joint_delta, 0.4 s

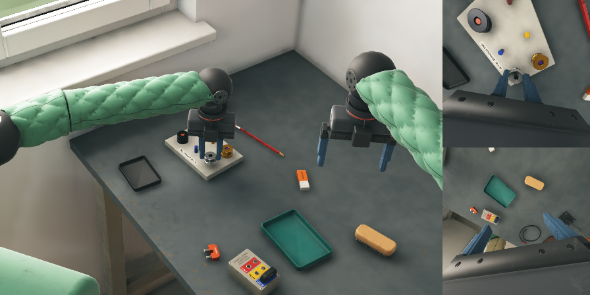R joints -8 121 19 110 121 -88 27, 617 -511 1125, 0 0 -100, 0 -100 0, 110. L joints 96 1 -97 65 98 -86 63, 877 -219 872, 0 0 -100, 0 -100 0, 29. Torso joints 511. Camera -441 -291 2103, 74 3 -68, 7 -100 4

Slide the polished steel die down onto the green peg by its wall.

L495500499499496503500471
